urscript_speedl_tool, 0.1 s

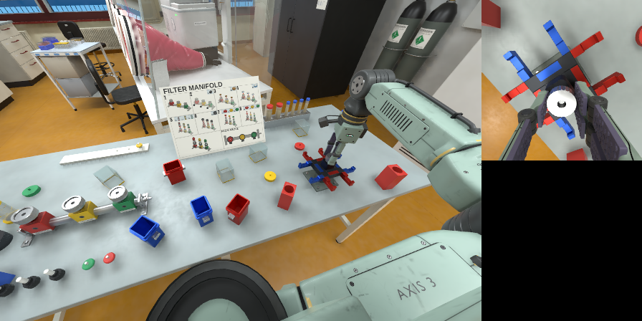R 319 418 427, -1 100 0, 29 1 96, 33. Base. Head -17 46. Camera 549, 0 72 70, 100 0 0

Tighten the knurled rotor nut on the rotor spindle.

speedl(in_tool([0.000, 0.000, 0.000, -0.01, 0.02, 0.03]), a=5)
rq_move(152)
set_base([0.000, 0.000, 0.00])
set_head([0.00, 0.00])
